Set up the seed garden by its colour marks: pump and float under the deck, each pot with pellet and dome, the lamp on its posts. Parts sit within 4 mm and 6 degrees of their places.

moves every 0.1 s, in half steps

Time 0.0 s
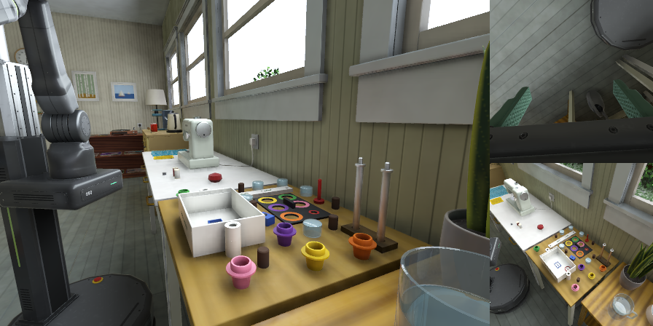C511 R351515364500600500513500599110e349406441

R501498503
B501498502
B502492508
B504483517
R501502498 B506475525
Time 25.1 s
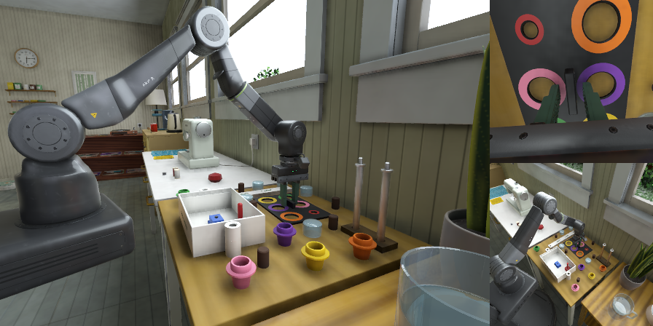C511 R536573444500600500407500463030e475446427

R498500499
hold
hold
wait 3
R498486499
R496468498
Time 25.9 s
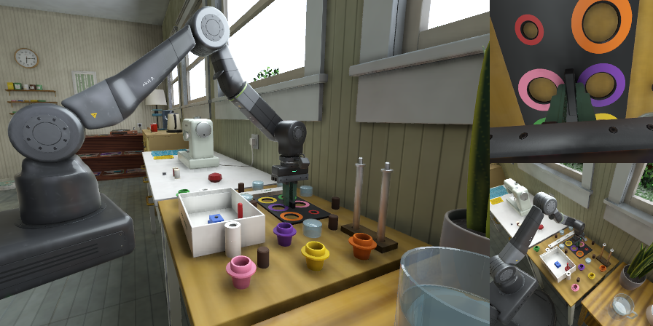C511 R536572444500600500407500463011e475446427

R487440491
R472420484
R451418469
R434428458
R422440450
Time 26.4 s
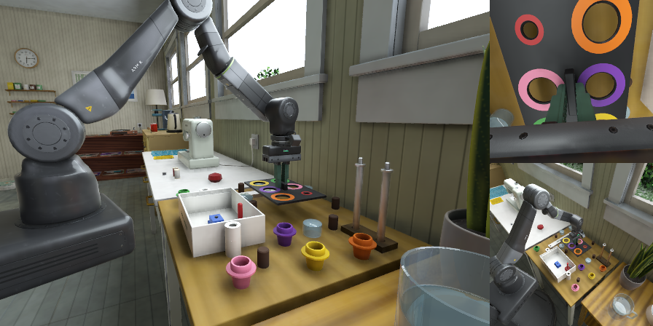C511 R527554438500600500407500463011e464430420

R413452445
R411462442
R409470441
R409474441
R406478442
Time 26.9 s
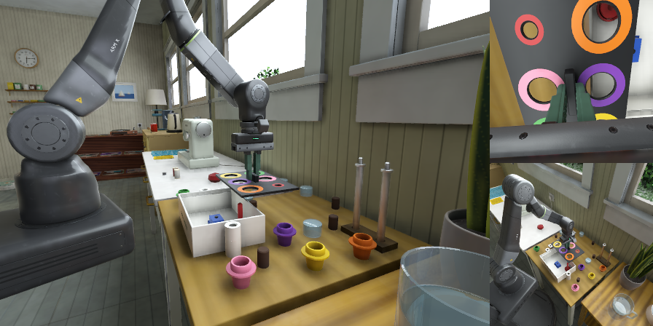C511 R504545422500600500407500463011e446414409

R408482442
R413488445500502500500
R428500452
R443510462
R464516478
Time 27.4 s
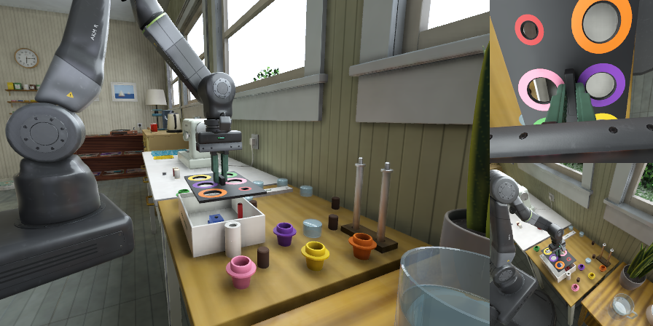C511 R483544409500600500407500464011e434407401

R483516489
R495510497
hold
hold
hold
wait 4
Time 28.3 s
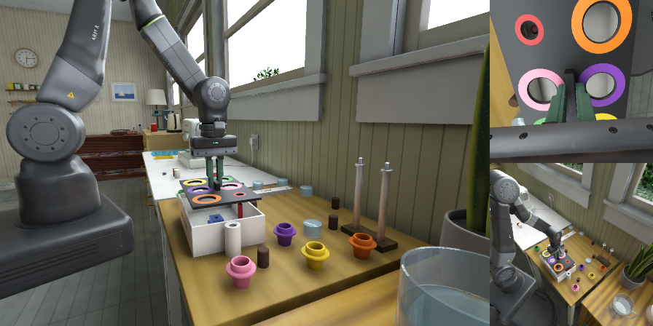C511 R481546407500600500407500464011e435408401

R500508500499500497500
R500516500498500495500
R500526500499498493500
R498532499499498493500
R498526499
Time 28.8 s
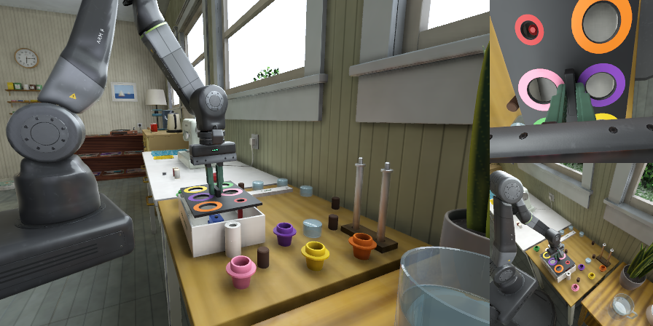C511 R481552407505600499407504463011e439410404

R498514499
R497506501
R495506502
R495506502499500502500
R496508500500500504500
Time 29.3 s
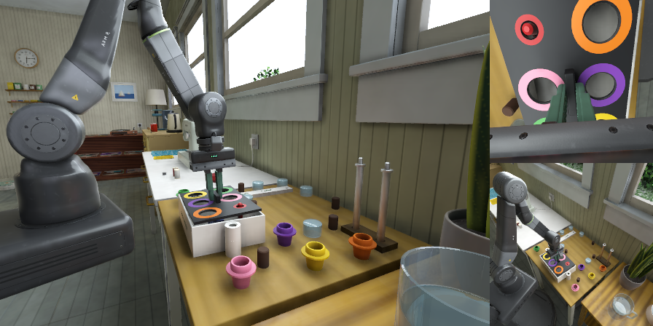C511 R481555407505600499407504463011e441411406

R499510502502500505500
R499512502502500505500
R500510500502500505500
R500508500501500503513
hold
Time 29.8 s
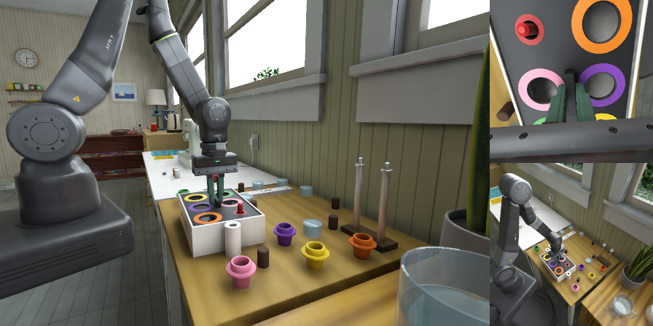C511 R481558407500600500407500464011e446414407

R498500499500500500500
hold
hold
hold
R500486500
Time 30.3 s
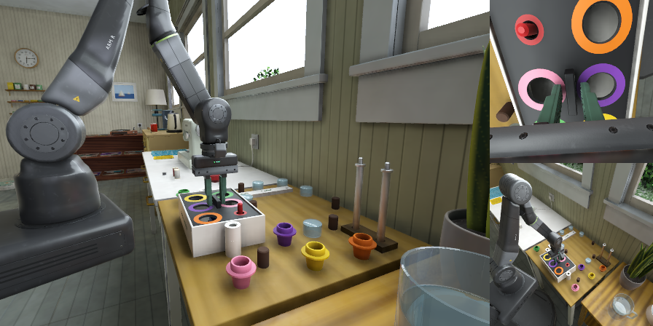C511 R481558407500600500407500464024e446414407

R499472502500502500500
R490460511500508500500
R481454524500516500531
R467464548500526500500
R454482569500532500500
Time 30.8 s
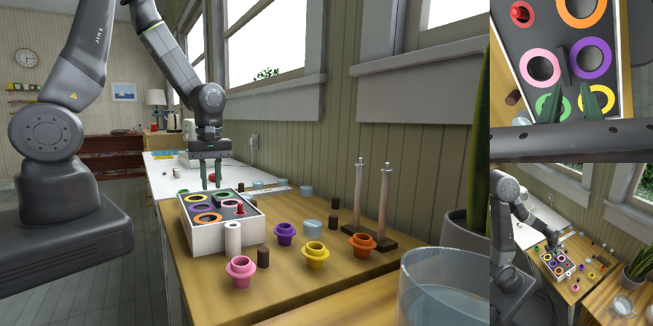C511 R476548415500600500402500478026e435408405

R447496579500536500500
R446504580500538500500
R444508579500538500500
R445512578502536501500
R447514579502536501500
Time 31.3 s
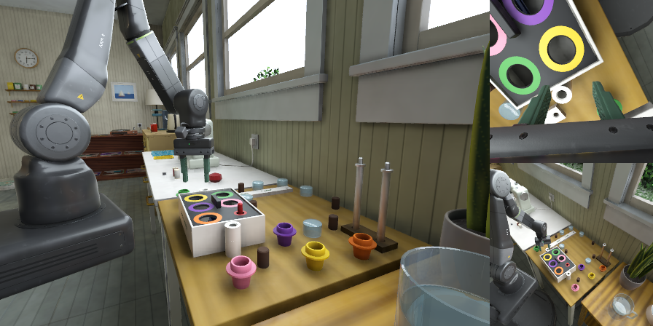C511 R462550436500600500401500512055e426408415

R449516579502536501500
R447518579502536501500
R449518575502536501500
R456520565502532501500
R466520550502524501500
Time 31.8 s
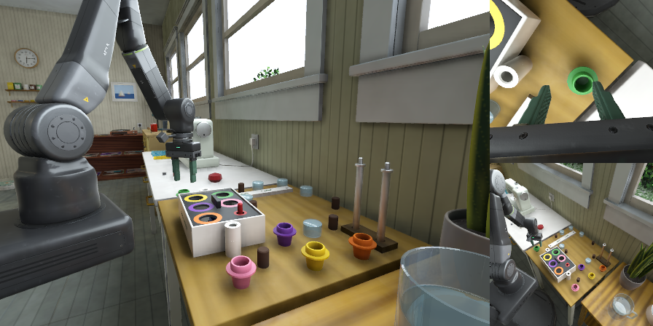C511 R449555455500600500409500542055e420412428

R479518532502516501500
R490514515500510500500
R496508504
hold
R500500500502500501500
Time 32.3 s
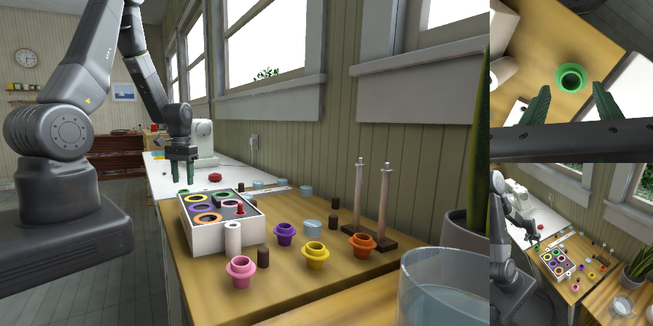C511 R446558459500600500412500548055e419415433

hold
hold
R499510497
R499522497
R501532498
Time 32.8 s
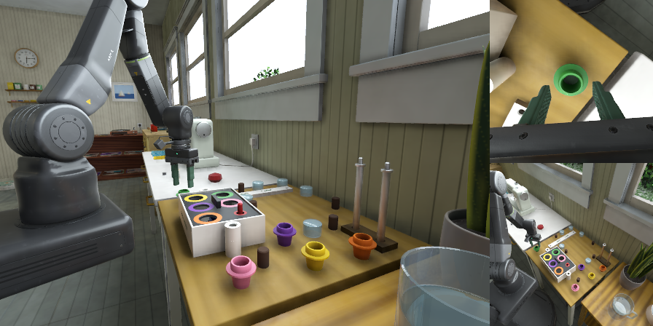C511 R447561459500600500412500548055e420416435

R501534498
R499526497
R498516499
hold
hold
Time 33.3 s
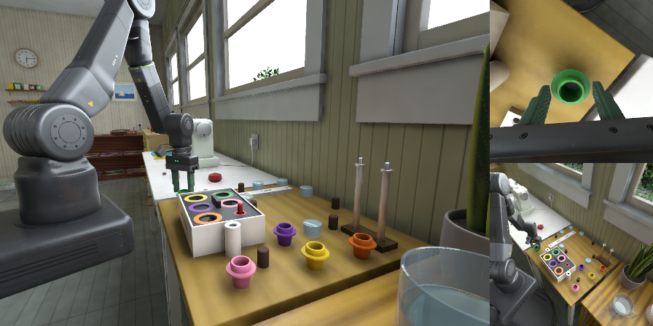C511 R447566459500600500412500548055e422420441

R499500497500500500478
hold
hold
R501500498
hold
hold
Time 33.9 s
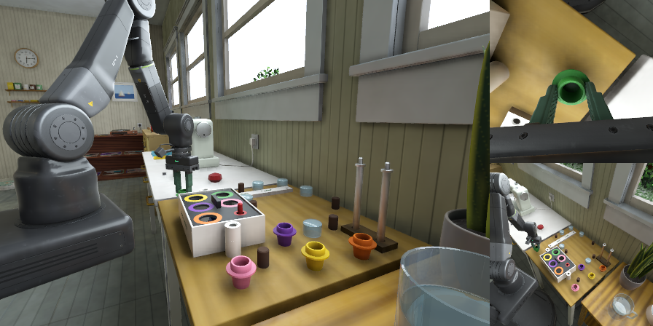C511 R447566459500600500412500548037e422420441

R500484500500500500496
R501466498
R511440488
R525420477
R547418461
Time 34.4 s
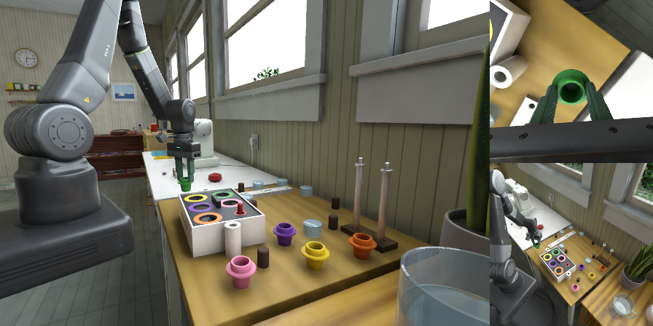C511 R449555457500600500412500548037e420413429

R565430447
R577450436
R583464430
R585476429
R586486431
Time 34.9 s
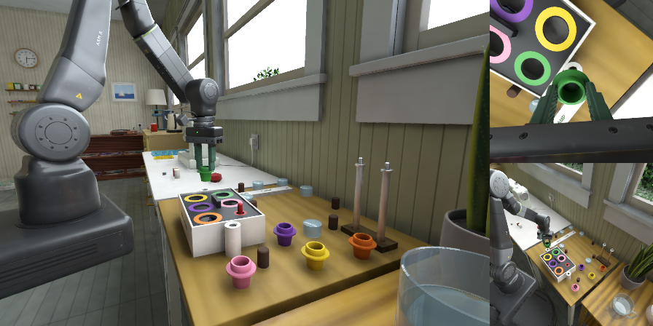C511 R472541439499600501412499548037e425407412

R575500439
R561512450
R537520467
R517522484
R504514496
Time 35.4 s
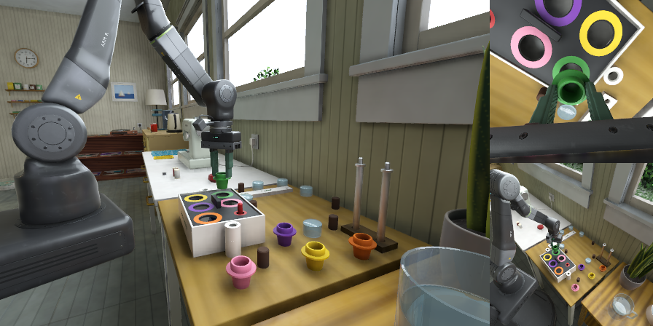C511 R483545429500600500412500548037e434410411

hold
R498500499
hold
hold
R498504499
R500510500
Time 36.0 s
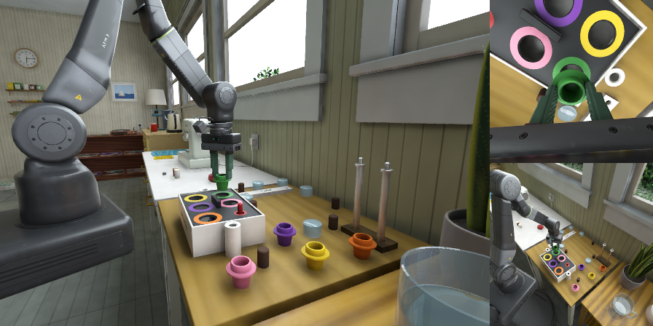C511 R483546429500600500412500548037e435410411

R500522500
R498532499
R498536499
R498532499
R498526499
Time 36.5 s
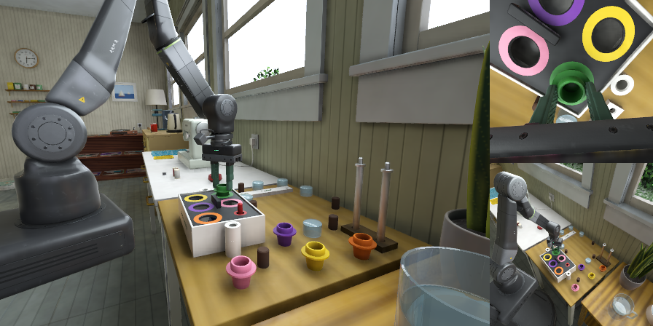C511 R484555429500600500412500548037e441414416

R498520499
R498512499
R498506499500500500513
R498504499
hold
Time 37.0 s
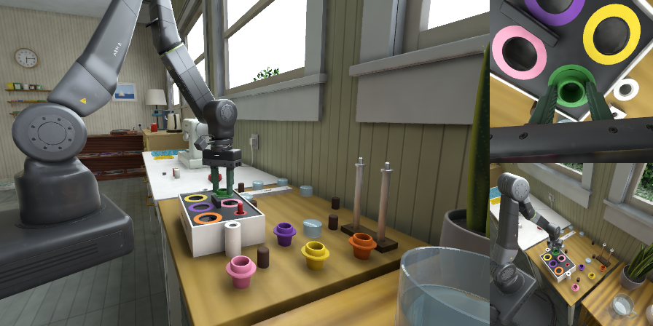C511 R484558429500600500412500548049e443416418

R498500499
hold
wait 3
R498486499
R502472496
R513460482500506500500
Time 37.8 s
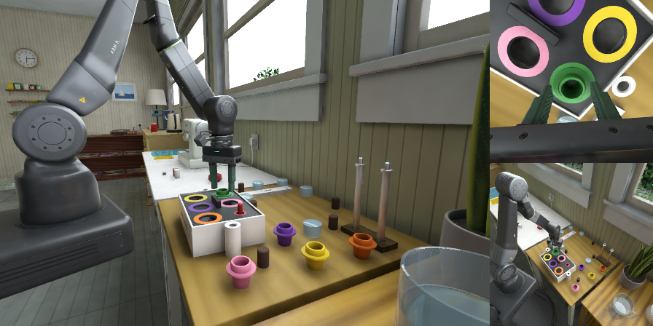C511 R484554429500600500412500548050e442415416

R531458466500510500506
R548468444500514500500
R564482427500516500500
R570494419500516500500
R572500420498516499500
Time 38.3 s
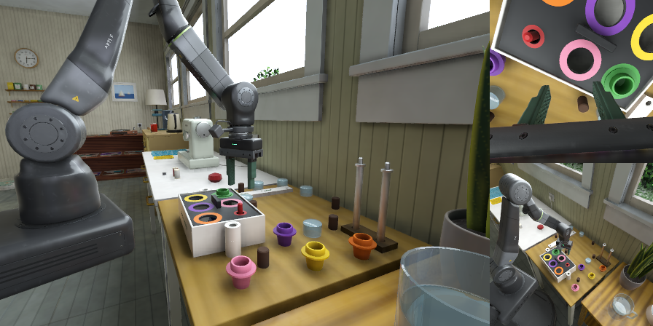C511 R500548412499600500420499560056e446413406

R572506420498518499500
R570510419500518500500
R570514419500516500500
R566518423499516497500
R554524438499514497500
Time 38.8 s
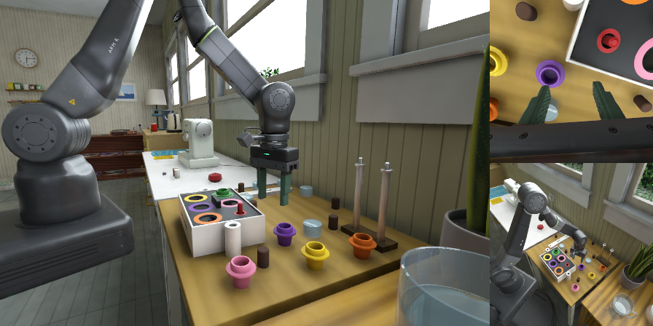C511 R517552393499600501429499571056e460420396

R540528453498510499500
R523528471498508499500
R511522488
R501510498
hold
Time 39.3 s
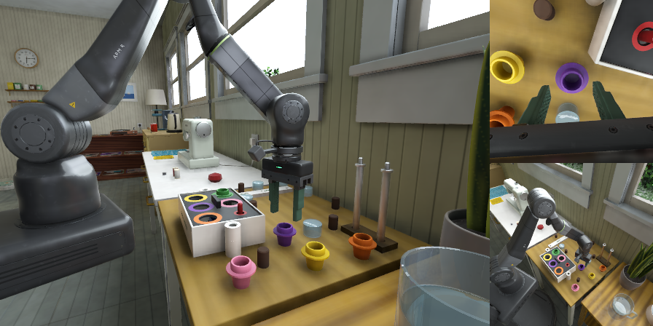C511 R524558386500600500434500575056e468426393

hold
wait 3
R496498500
R496498500500502500500
hold
hold
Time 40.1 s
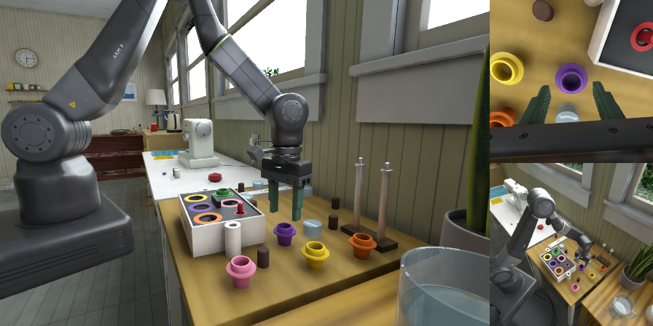C511 R523558386500600500434500575056e468425393

R497510501
R497522501
R497532501
R497532501
R497524501
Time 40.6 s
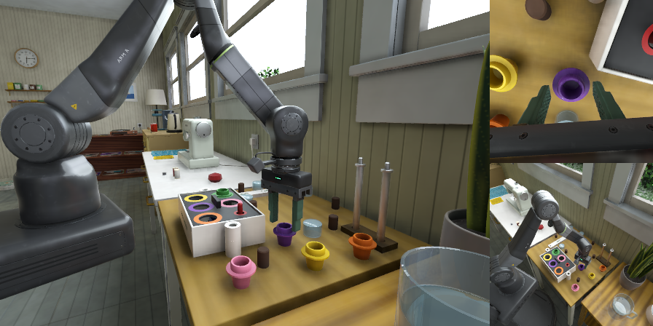C511 R523565386500600500434500575056e471429394

R497516501
R498506499
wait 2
R497498501500500500478
hold
R497500501
hold
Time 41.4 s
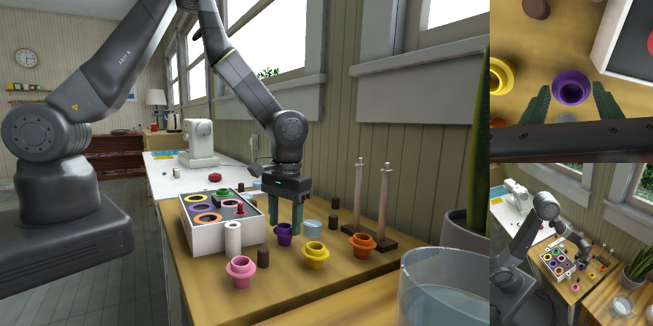C511 R523566386500600500434500575056e473430394

hold
hold
hold
hold
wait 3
R498498499500500500497
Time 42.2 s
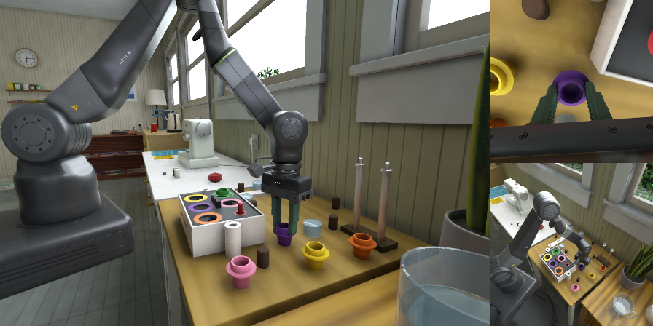C511 R523567386499600500434500575036e473430394

hold
R497498501
hold
R497496501
R498486499
R498470499
R493444501
